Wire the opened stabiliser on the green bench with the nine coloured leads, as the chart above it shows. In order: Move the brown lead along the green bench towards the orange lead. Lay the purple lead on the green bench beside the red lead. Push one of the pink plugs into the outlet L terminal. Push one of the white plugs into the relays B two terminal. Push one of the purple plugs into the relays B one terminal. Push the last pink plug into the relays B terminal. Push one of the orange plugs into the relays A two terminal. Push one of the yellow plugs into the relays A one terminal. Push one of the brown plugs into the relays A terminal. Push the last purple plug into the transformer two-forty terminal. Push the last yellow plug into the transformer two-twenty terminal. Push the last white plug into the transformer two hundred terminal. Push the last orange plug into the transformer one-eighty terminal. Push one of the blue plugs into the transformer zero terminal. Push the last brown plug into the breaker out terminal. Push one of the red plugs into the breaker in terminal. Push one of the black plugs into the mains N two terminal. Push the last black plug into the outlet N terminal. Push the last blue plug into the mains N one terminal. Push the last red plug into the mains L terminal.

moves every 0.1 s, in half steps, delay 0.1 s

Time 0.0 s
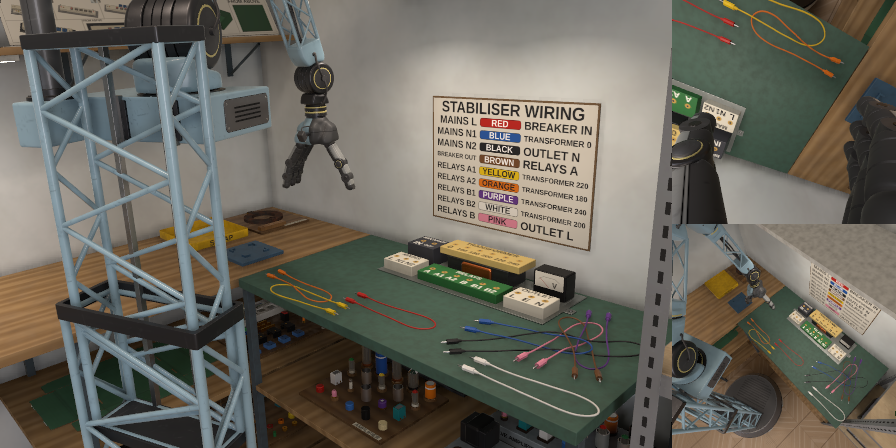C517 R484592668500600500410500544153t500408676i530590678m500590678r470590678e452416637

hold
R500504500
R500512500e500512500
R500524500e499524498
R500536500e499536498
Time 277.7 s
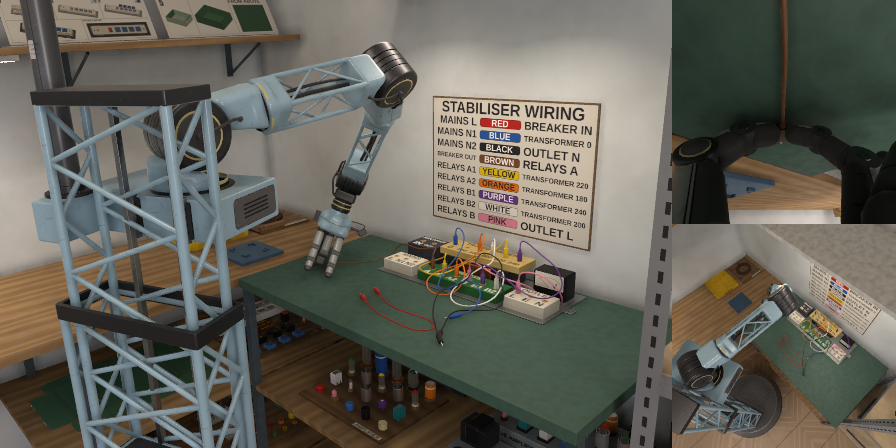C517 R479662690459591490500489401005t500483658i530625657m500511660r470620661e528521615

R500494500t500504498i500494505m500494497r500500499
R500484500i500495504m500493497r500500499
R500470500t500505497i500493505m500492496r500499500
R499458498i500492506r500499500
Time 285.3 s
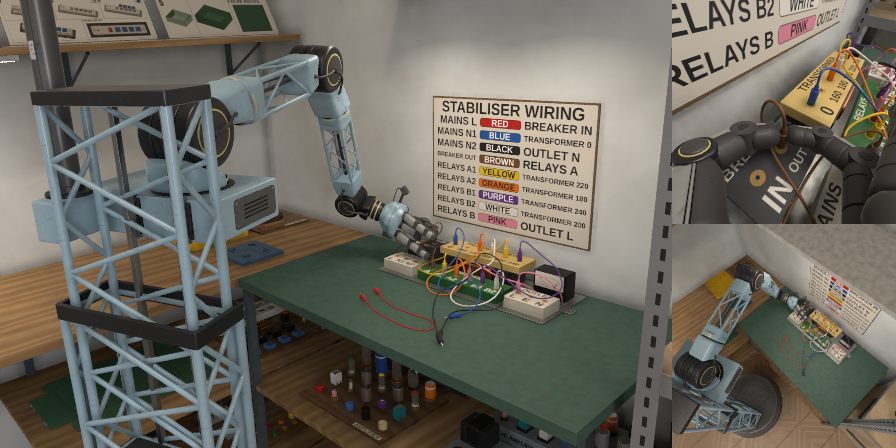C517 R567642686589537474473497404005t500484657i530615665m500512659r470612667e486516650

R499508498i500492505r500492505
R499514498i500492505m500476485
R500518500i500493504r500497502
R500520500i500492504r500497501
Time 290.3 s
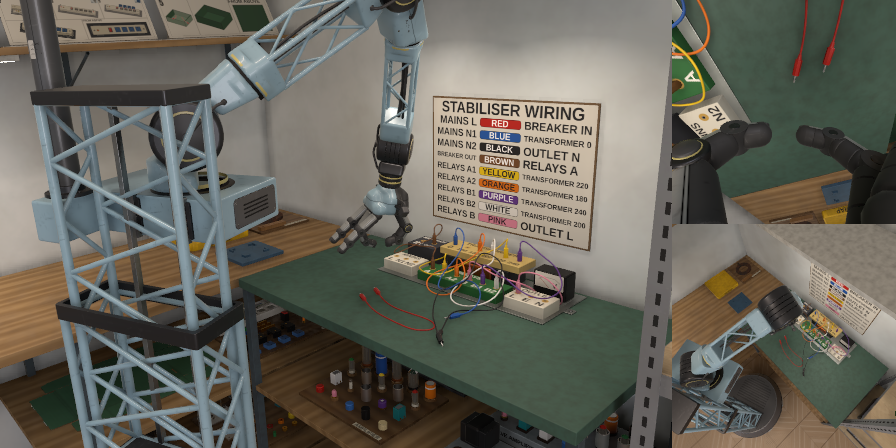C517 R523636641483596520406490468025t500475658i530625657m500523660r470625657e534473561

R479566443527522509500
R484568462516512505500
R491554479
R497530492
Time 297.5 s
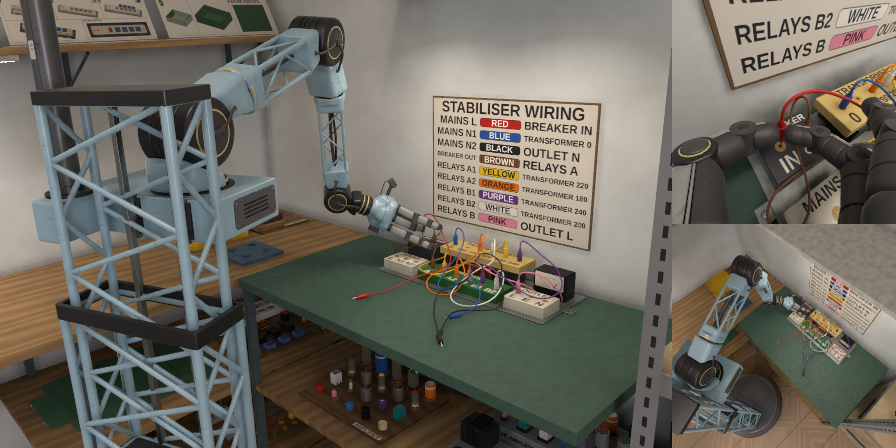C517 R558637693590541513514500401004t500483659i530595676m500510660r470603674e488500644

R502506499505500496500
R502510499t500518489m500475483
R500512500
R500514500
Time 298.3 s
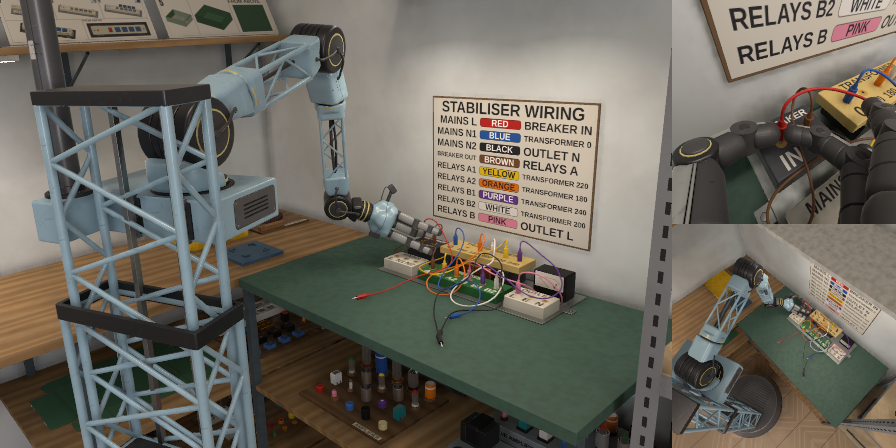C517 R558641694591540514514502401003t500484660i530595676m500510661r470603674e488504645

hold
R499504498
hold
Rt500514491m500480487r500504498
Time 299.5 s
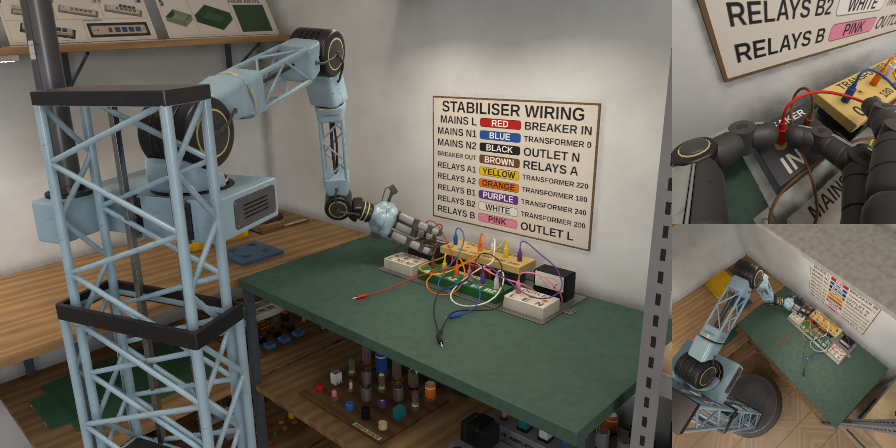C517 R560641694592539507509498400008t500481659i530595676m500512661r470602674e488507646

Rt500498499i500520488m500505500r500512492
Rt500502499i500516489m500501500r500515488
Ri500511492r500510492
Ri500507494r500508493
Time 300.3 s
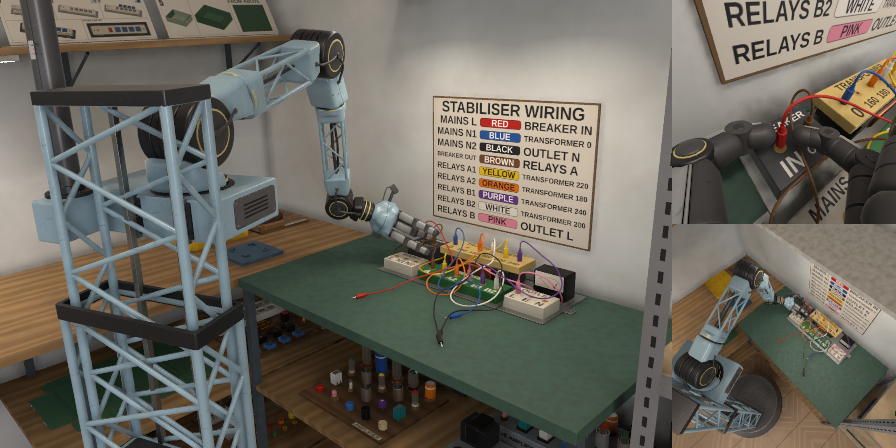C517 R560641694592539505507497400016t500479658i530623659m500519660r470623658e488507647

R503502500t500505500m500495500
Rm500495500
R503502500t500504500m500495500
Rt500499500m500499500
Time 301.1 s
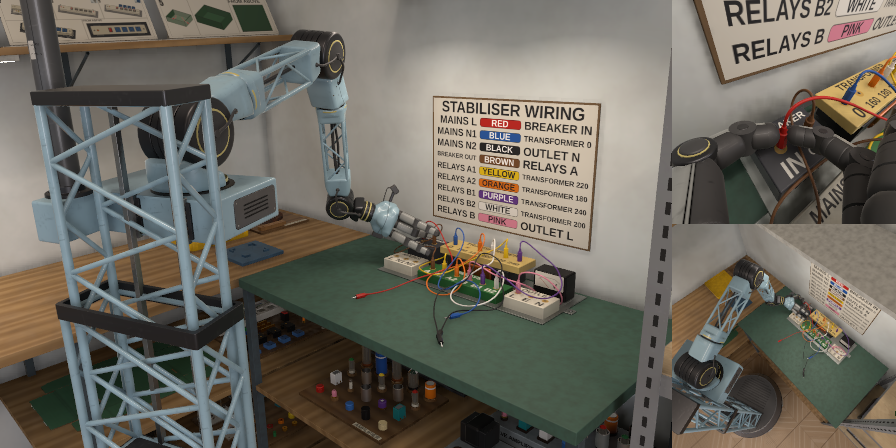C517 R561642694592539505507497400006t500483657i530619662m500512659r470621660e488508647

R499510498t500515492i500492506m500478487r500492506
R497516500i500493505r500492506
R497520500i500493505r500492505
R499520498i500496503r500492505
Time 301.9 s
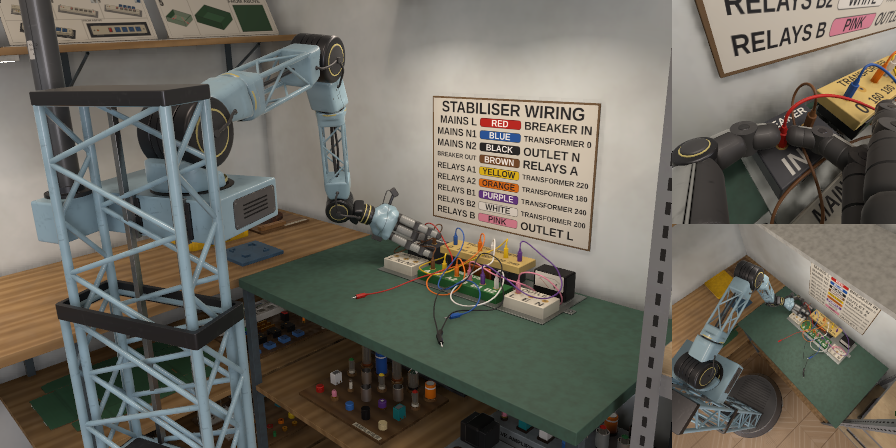C517 R560644694592539506507497400004t500484657i530606672m500512659r470601674e488510647

R500506497
R500500497
R500498497
R500496497
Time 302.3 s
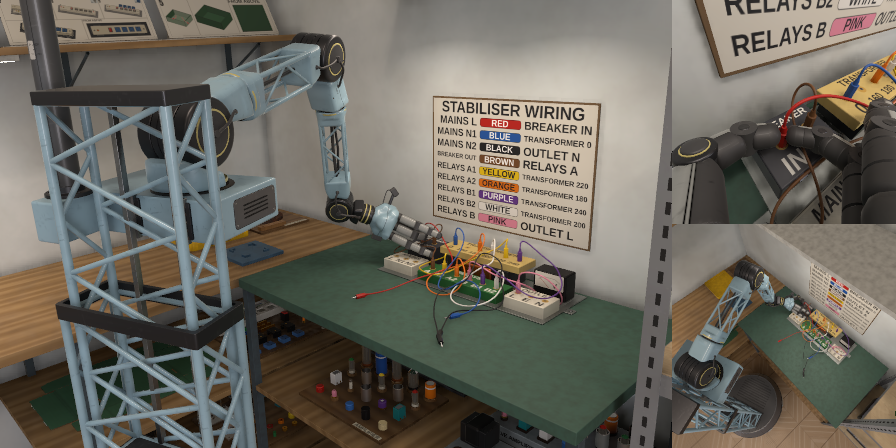C517 R560644694592539506507497400004t500484657i530602674m500512659r470599675e488509647

R502496499
hold
hold
Rt500510494i500505497m500484491
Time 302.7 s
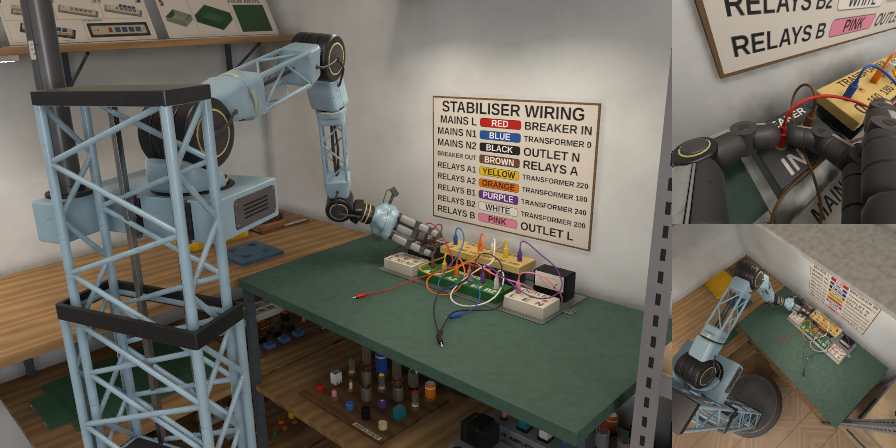C517 R560643694592539505507497400004t500484657i530602674m500511659r470599675e488509647

R500498500t500504498i500502499m500494497
Rt500499500i500501500m500499500
Rm500500499
R497498500m500500499
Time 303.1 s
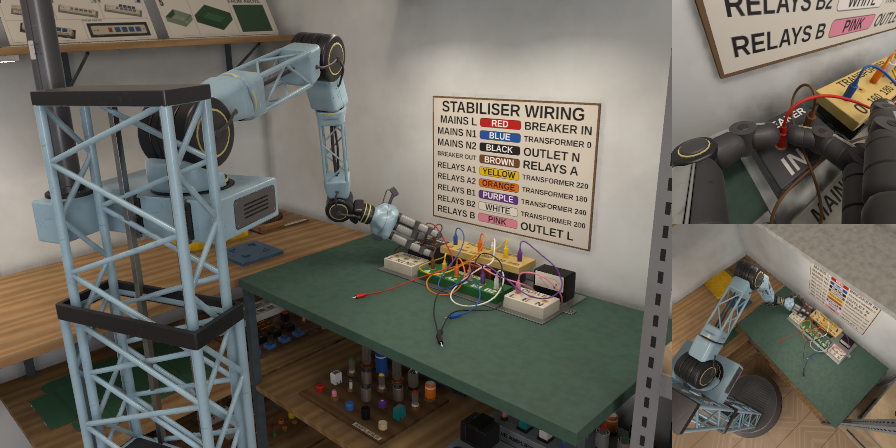C517 R560643694592539505507497400006t500483658i530603673m500512660r470599675e488509647

R493494500t500499499i500498501m500500499
R480488500t500497500i500503499m500504500r500505497
R467480503t500493500i500510494m500508500r500511493
R457474516t500492500i500516489m500510500r500517489
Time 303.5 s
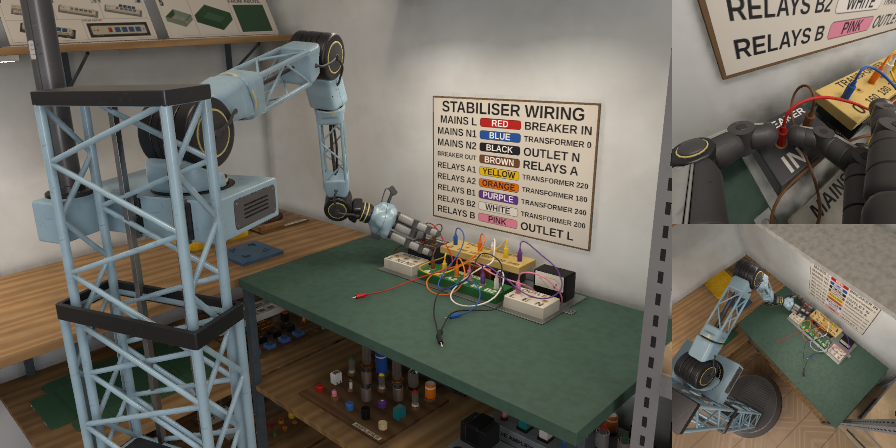C517 R559642694592539506507497400009t500481657i530602674m500514659r470600675e487508647

R452468529t500495500i500511492m500507500r500515490
R443462544i500506495r500514490
R439458542498500501500i500506495m500501501r500509493
R450454511498498504500i500509493r500506495
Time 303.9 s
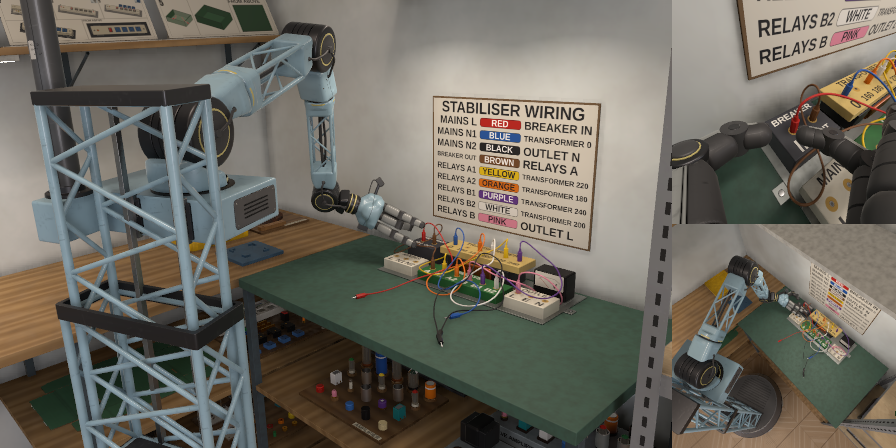C517 R548636699592539506507497400025t500475657i530616665m500523659r470618663e482503648

R466452473499494511500
R486462433497484522500r500502498
R496472410494476532500
R502482390489468539500i500502498
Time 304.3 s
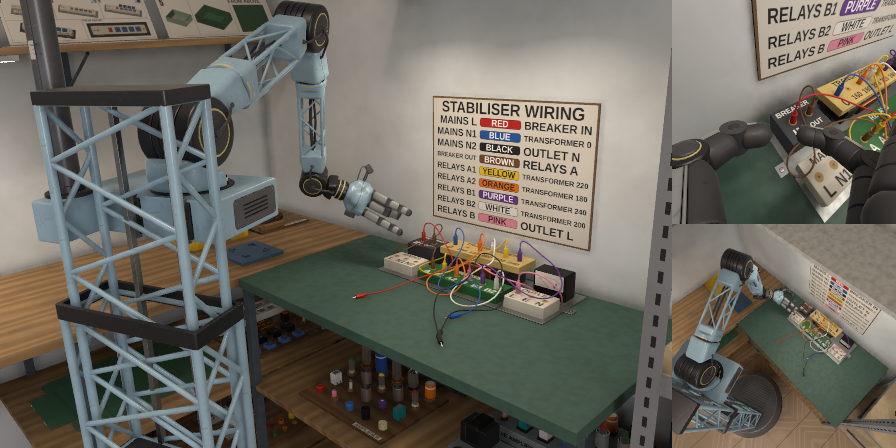C517 R540627696588547510513496401026t500475657i530623658m500523660r470623658e480488643

R503488382487464543500r500503497
R505494375484464542500r500503497
R507498368480464540500e534412393
R508502363478464540500e521424403
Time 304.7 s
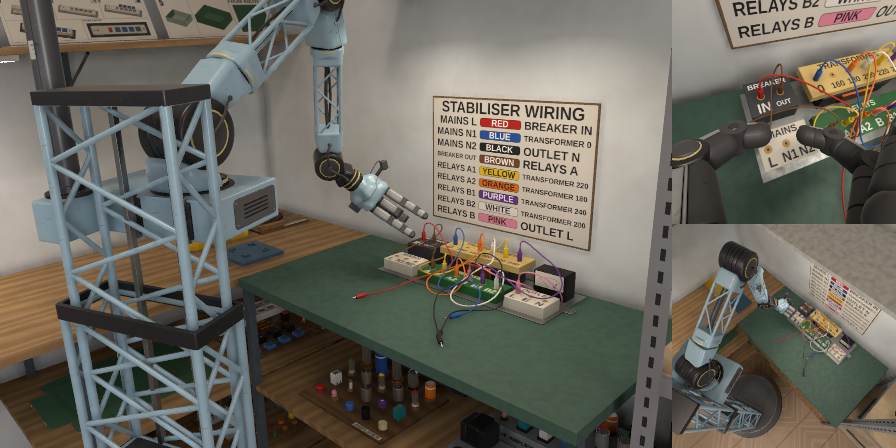C517 R541624673568569524538495408026t500475657i530623659m500523660r470622659e492466621

R508506360476464538500e532440400
R512510357474466535500e544456396
R515512355473466534500r500504496e544468403
R513514356472466532500
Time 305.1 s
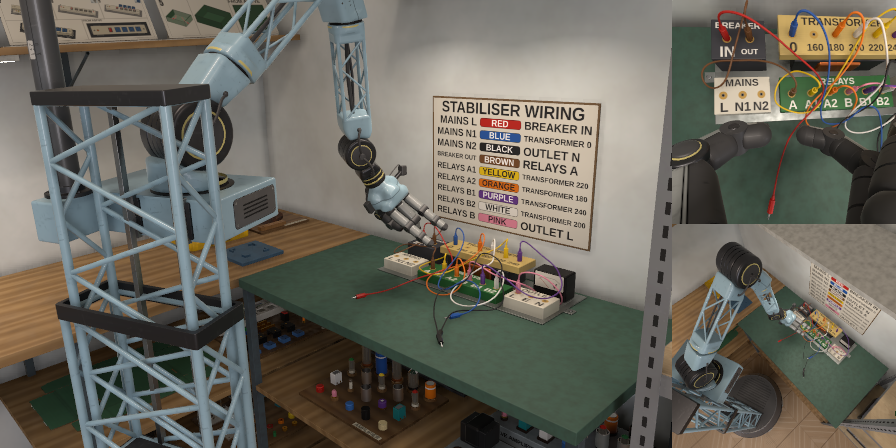C517 R542626645543587525562492422026t500475657i530623659m500523660r470622659e499454601

R514516358469466529500
R517522358468468527500
R515524362465468524500
R514526361463466521500
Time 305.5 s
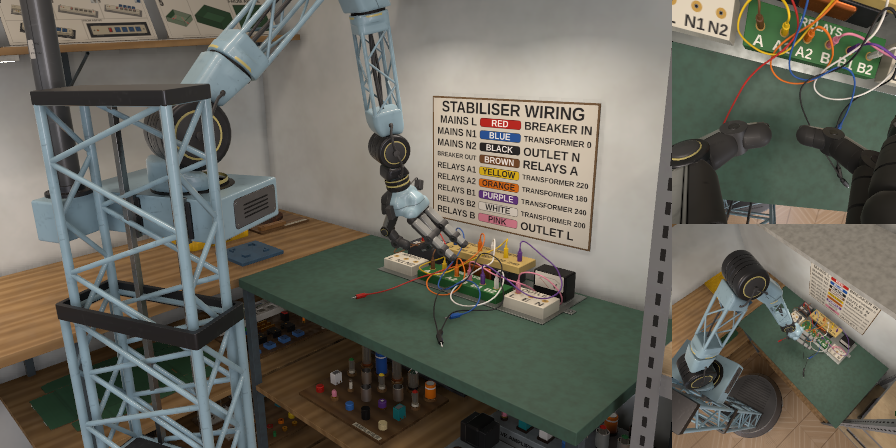C517 R545629616520597513580491441026t500475657i530623659m500523660r470622659e506451588

R514530361459464519500
R515534362456464518500
R514538368455464514500
R513544376459468509500
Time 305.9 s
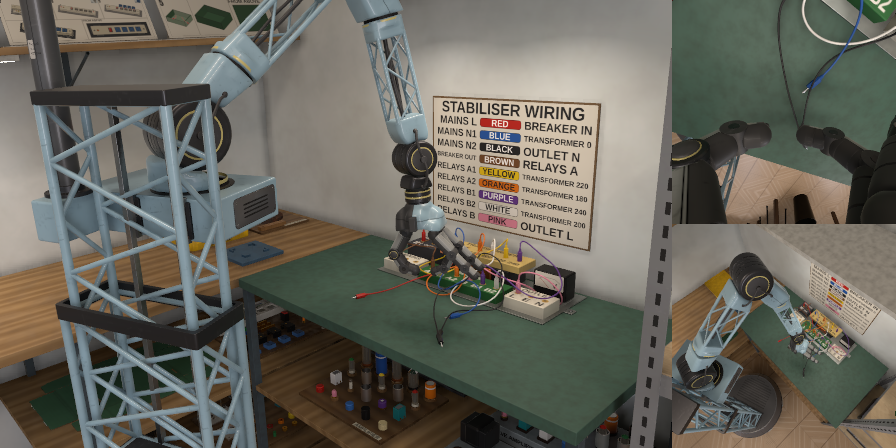C517 R548636587507599490593490465026t500475657i530623659m500523660r470622659e508457593

R511548386466476506500
R509550407477484503500
R507552434
R502540463
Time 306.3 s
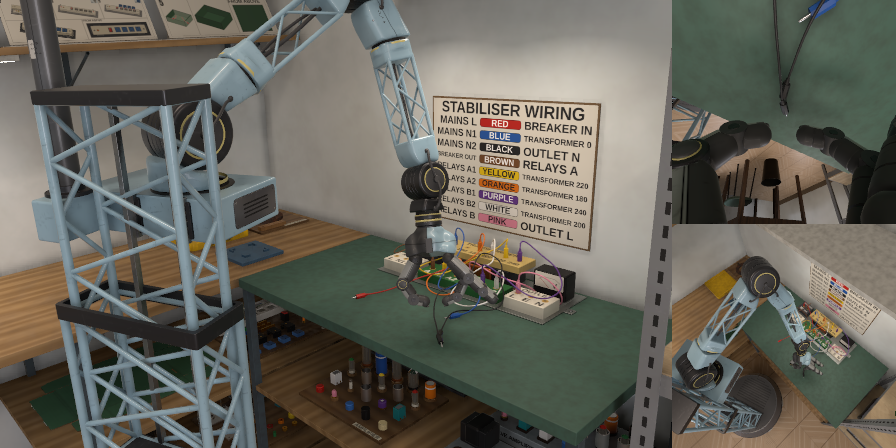C517 R551645564505595470598490485026t500475657i530623659m500523660r470622659e513470605

R501520484
hold
R500500500
hold
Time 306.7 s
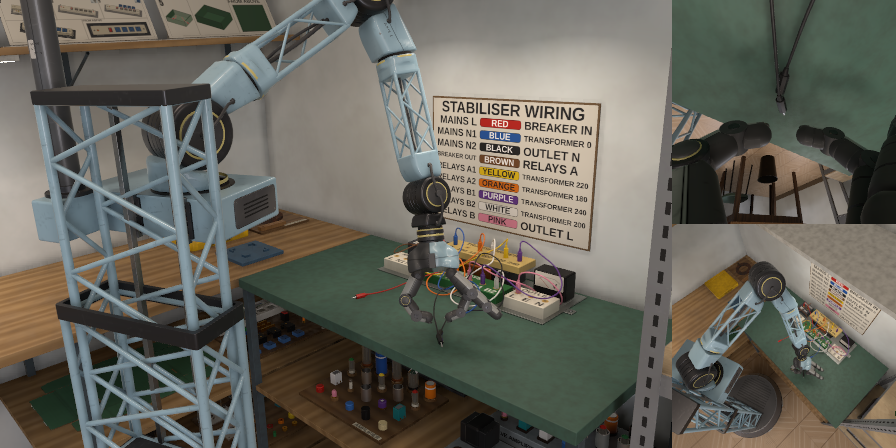C517 R551650560506595468598489486026t500475657i530623659m500523660r470622659e516476606

R502508499503494500500
R501518502510482500500
R502528503514472499500
R502532506517468499500
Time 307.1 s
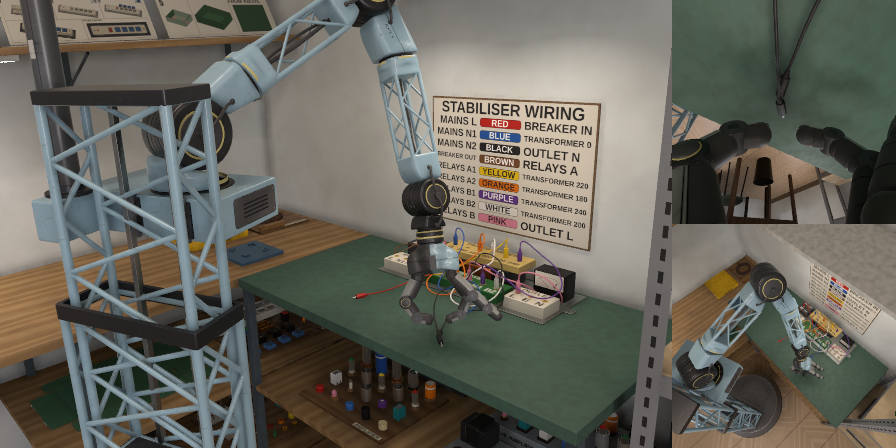C517 R552653560509596473599489494026t500475657i530623659m500523660r470622659e520477601

R499532506514476499500
R498530501
R500526500
R501518502502500499500
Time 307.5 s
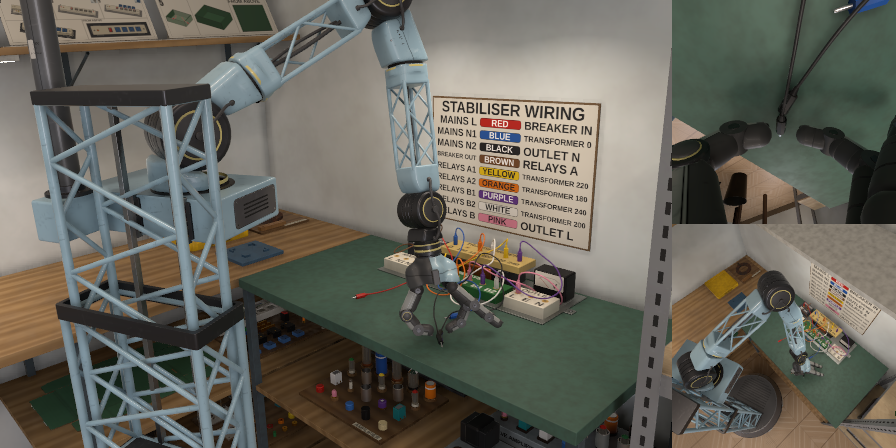C517 R552659561512597481599489507026t500475657i530623659m500523660r470622659e525479595

R500510500
hold
hold
hold
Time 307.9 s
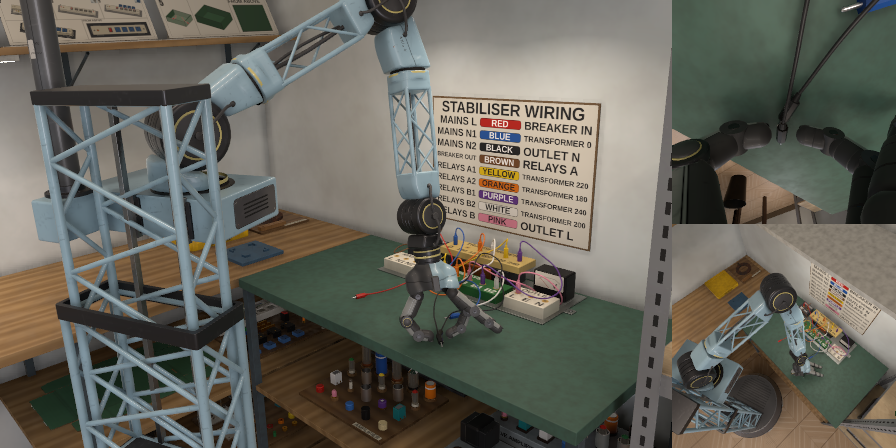C517 R552661561513597482599489507026t500475657i530623659m500523660r470622659e526482595

Rt500503501i500502498m500496500r500503498
Rt500505501m500495500
Rt500505500m500495500
Rt500504500m500495500
Rt500503500m500495500
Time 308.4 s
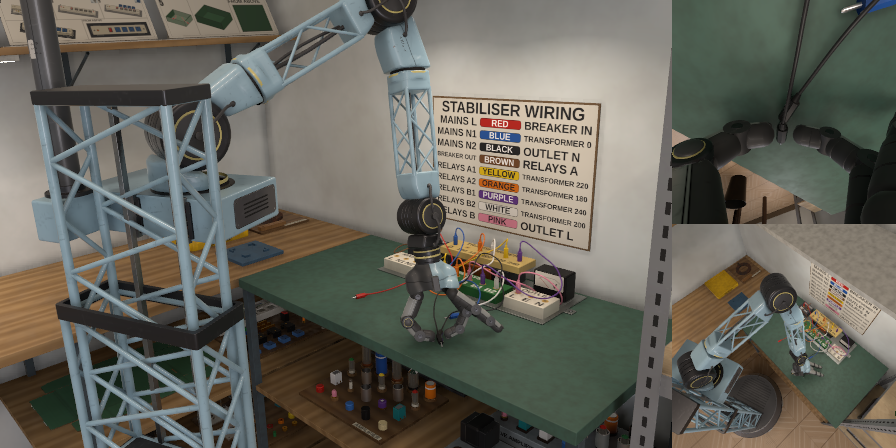C517 R552661561513597482599488507018t500478658i530622660m500519660r470624657e526482595

Rt500503500m500495500
Rt500504500m500495500
Rt500504500m500495500
Rt500504500m500495500
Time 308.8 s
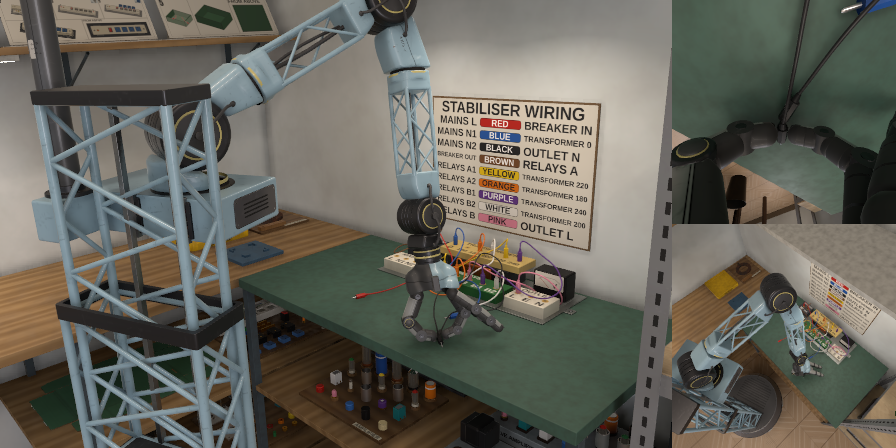C517 R552661561513597482599488507009t500482658i530622660m500513660r470625657e526482595

Rt500502498m500495497r500499501
Rt500507494i500499500m500486491r500494505
Rt500513490i500496504m500479484r500493506
R500496500t500514490i500493506m500477484r500492506
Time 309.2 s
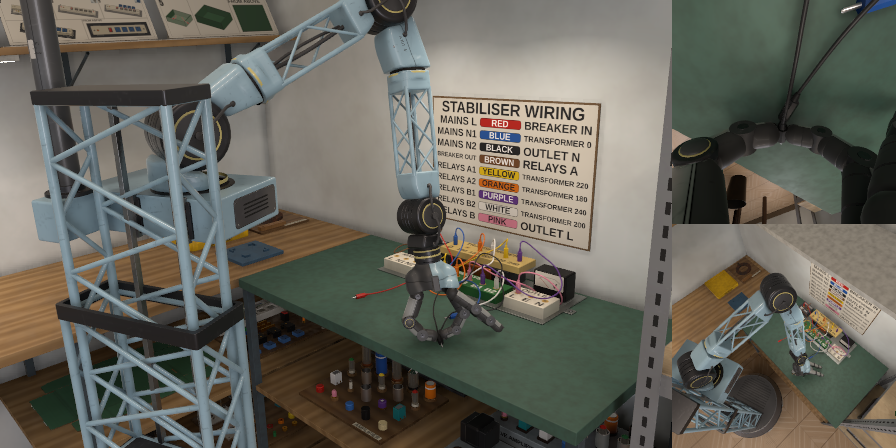C517 R552661561513597482599489507005t500483658i530619662m500511660r470622659e526482595

R500490500t500514492i500493505m500478486r500492506
R500478500t500510494i500492506m500483490r500492506
R498464501t500507497i500492505m500488494r500492505
R498452501i500493505m500489494r500492505
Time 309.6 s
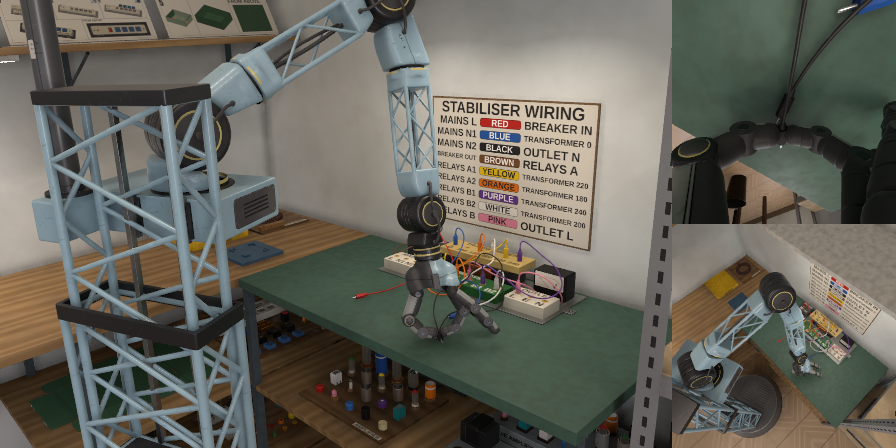C517 R552659561513597482599488507004t500484657i530612667m500511660r470613666e525479595

R500446500i500496502r500492505
R502458499i500497502r500492505
R499478498i500500499r500492505
Rr500492504
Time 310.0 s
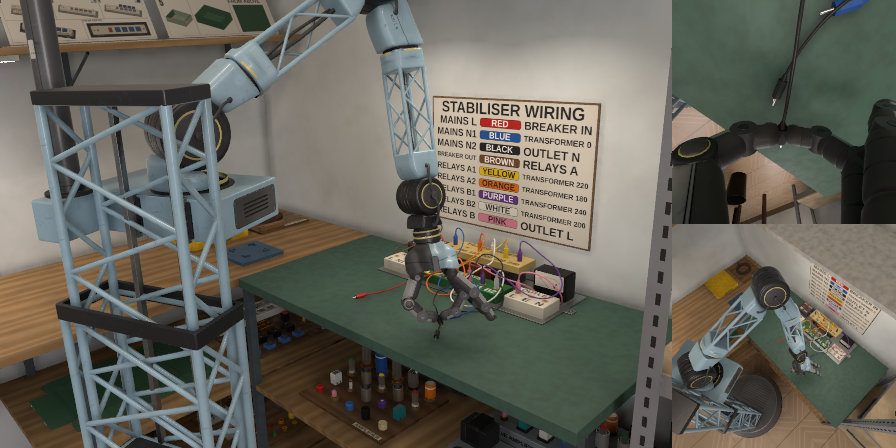C517 R552649561513597482599488507004t500484658i530603673m500511660r470604672e521470592

hold
hold
R498462501r500498501
R495424504
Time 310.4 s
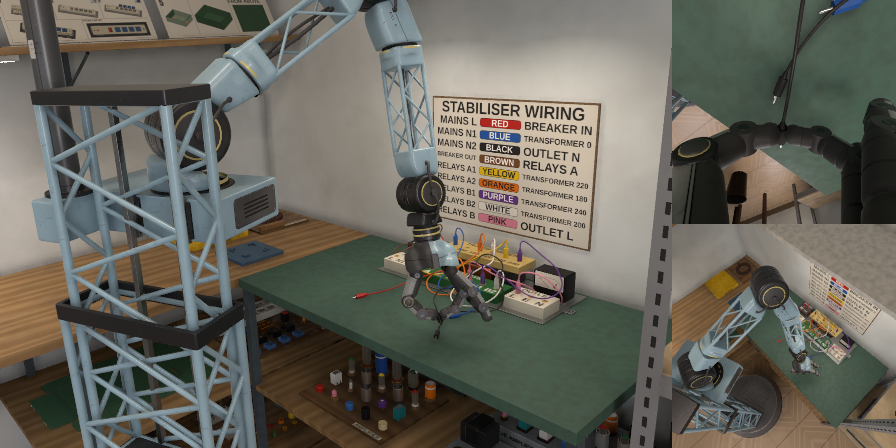C517 R552649561513597482599488507004t500484658i530601674m500511660r470596676e520469592

R490392513500508500500t500508496m500487493
R487386523500518500500t500510494m500484490
R488388537500536500500t500511493m500481488
R485400549500552503500t500513492m500479486
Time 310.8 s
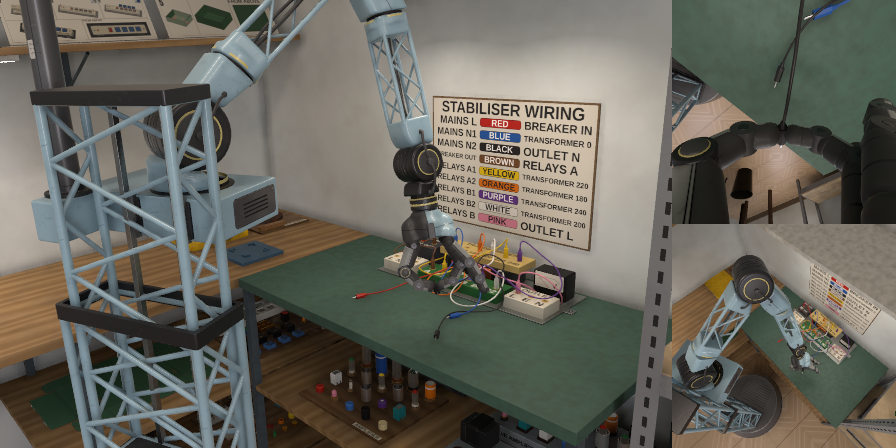C517 R550629563512597481599488501004t500484658i530601674m500511660r470595676e507452588

R484416558504558502500t500514491m500477484
R486430564510558500500t500515491m500476484
R484444565520556493500
R484454568526554488500
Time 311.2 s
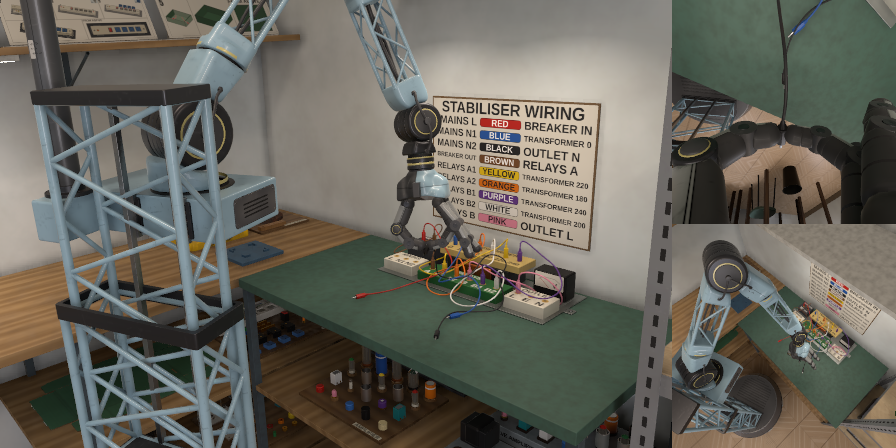C517 R547611575505598482592489463004t500484658i530601674m500511660r470595676e491440589

R482464569529550482500
R485472569531548478500
R486480571531546474500
R485486572528546471500
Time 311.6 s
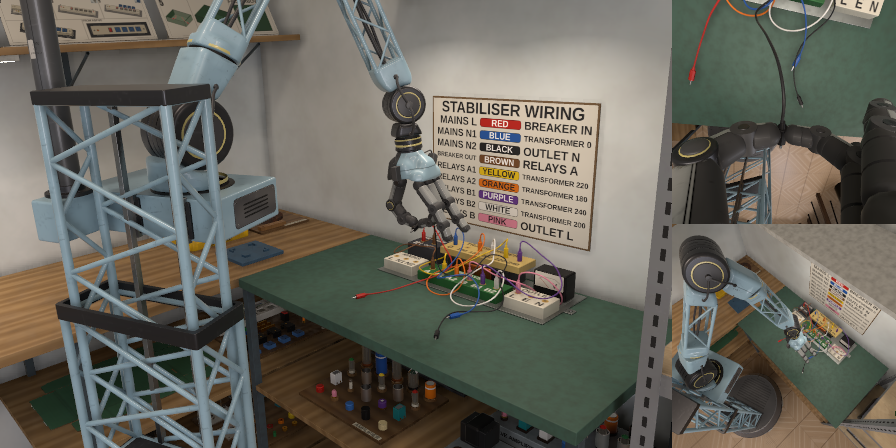C517 R543603589513599499571490430003t500484658i530601674m500510660r470595676e481432582

R484494581526546468500
R485500585522546466500
R487506581518546464500e482514552
R488510577513544465500e487524565
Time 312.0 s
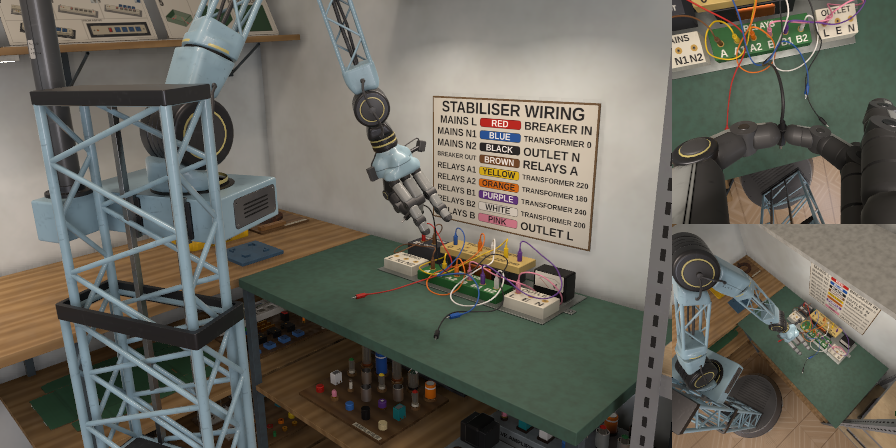C517 R541601606536593508541492409003t500484658i530601674m500510660r470595676e475430584

R490516576510540464500e489540587
R493522586508536458500
R494530590506530455500
R495536585504518456500e501586620
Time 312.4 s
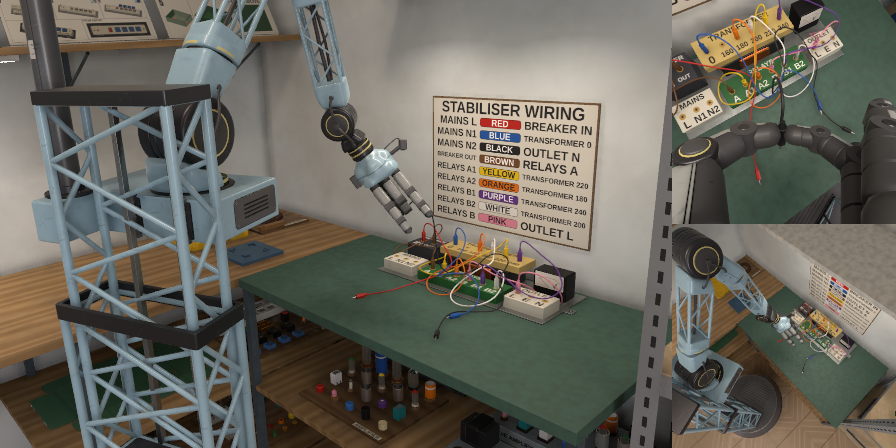C517 R539604622560580502511494401003t500484658i530601674m500510660r470595676e471437602

R500540578503508458500
R503544573504502459500
R505548572504500462500
R506550566502498463500
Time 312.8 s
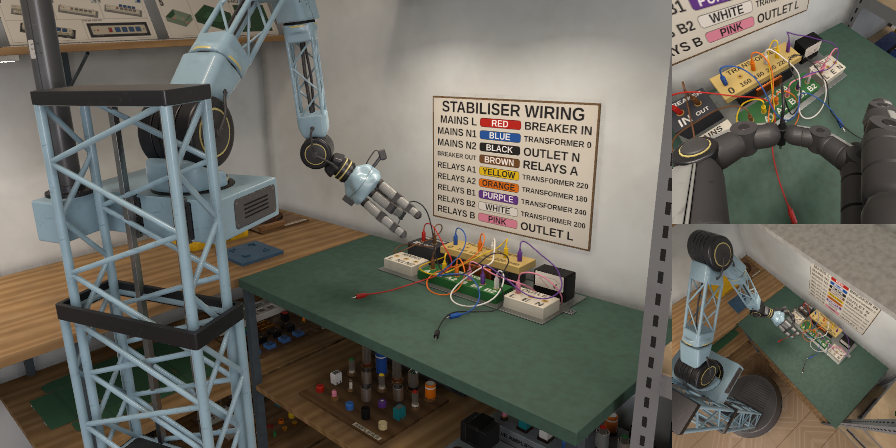C517 R539611638580560498500496400003t500484658i530601674m500510660r470595676e470455625

R512556564502498466500
R516566566502498470500
R520574568501498474500
R528582562499498483500
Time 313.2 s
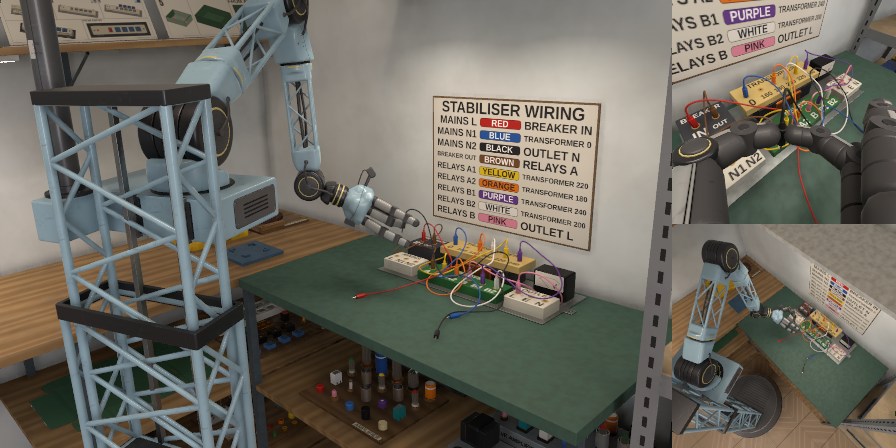C517 R541622652591540499500498400003t500484658i530601674m500510660r470595676e467479644

R533586556
R533578540
R528562526502498499500
R515536513
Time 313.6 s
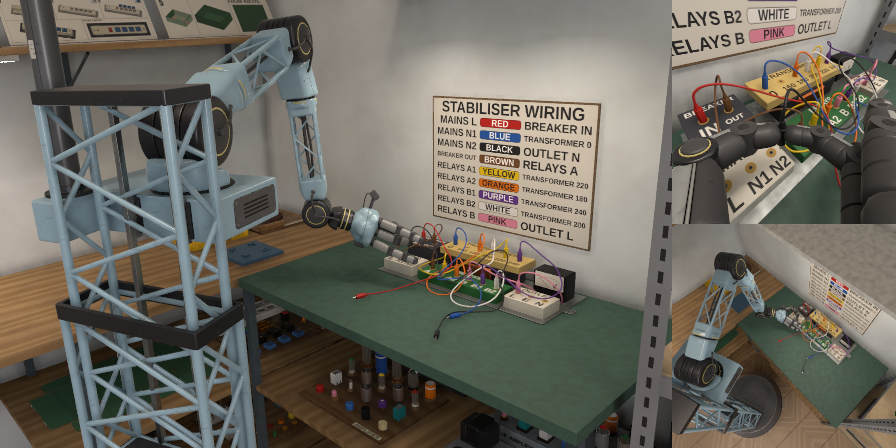C517 R547638664594533499499498400003t500484658i530601674m500510660r470595676e469501653

hold
hold
Rt500512493i500506496m500481487r500498500
R501500502500498500500t500508495i500504498m500486491r500496501
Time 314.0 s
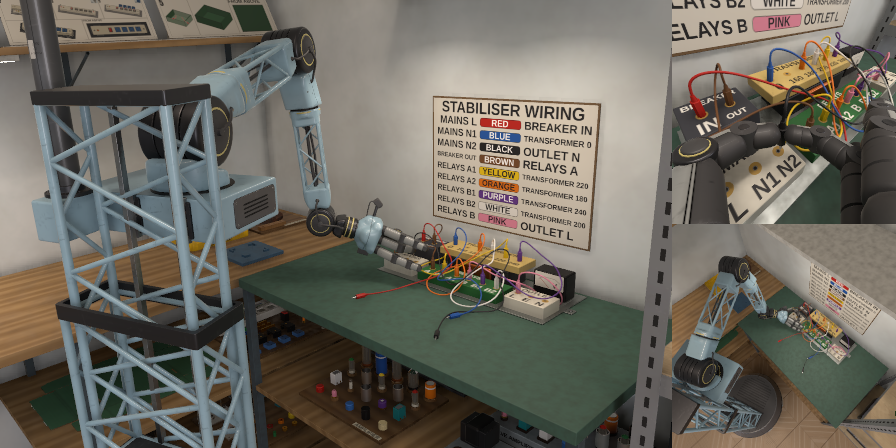C517 R549643665595533499500499400003t500484658i530601674m500510660r470595676e470506655

R501498504500498490500t500506497i500505497m500489493
R499494506498500481500r500500501
R498498504498500484500t500507496i500503498m500487492r500502500
R500498500m500488493
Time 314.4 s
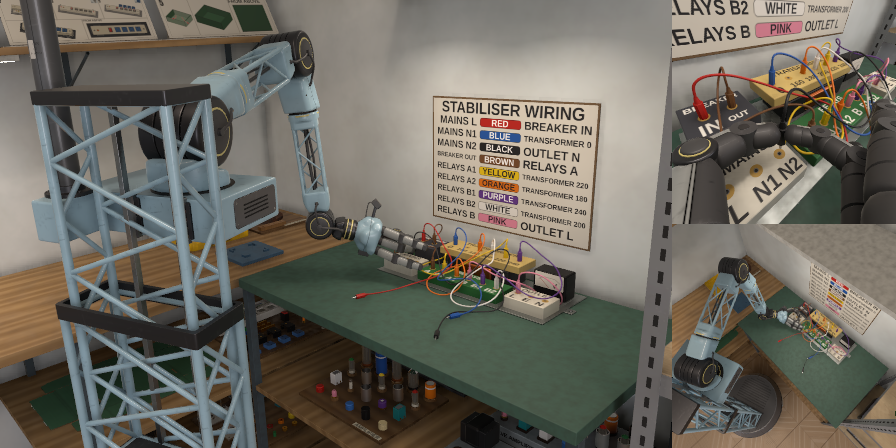C517 R549642666596527500501498400004t500484658i530605672m500510660r470592677e468509656

Rr500501499
hold
Ri500499500
R500504500
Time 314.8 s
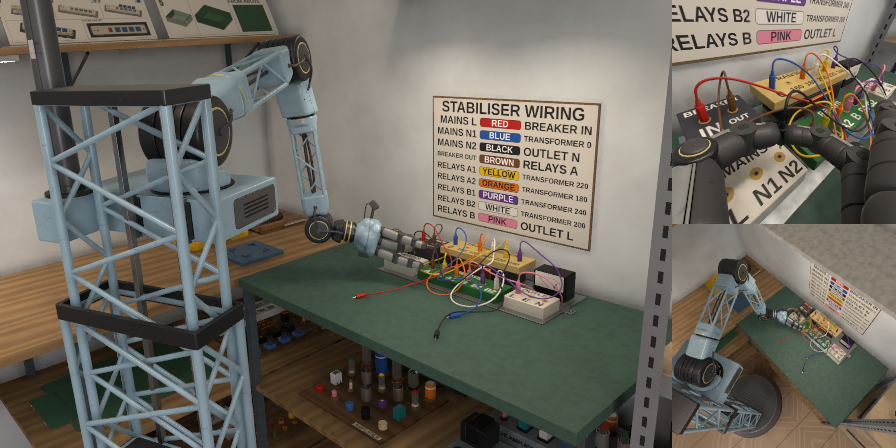C517 R549642666597524500500498400004t500484658i530607671m500510660r470593677e467511657

R504512499501500504500i500498501
R506518498i500496502
R504516499501500504500i500495503
R502516499
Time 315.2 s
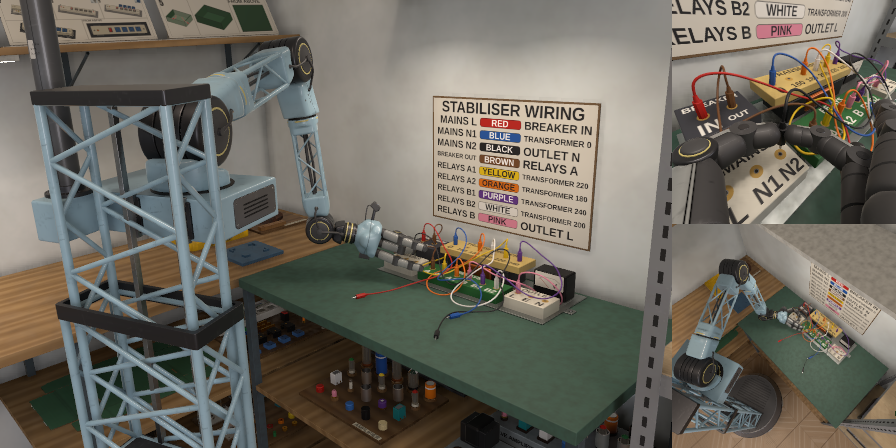C517 R550644666597525500501498400004t500484658i530604672m500510660r470594677e468512657

R500514500i500497502
R500516500
R500516500
R500512497i500501499
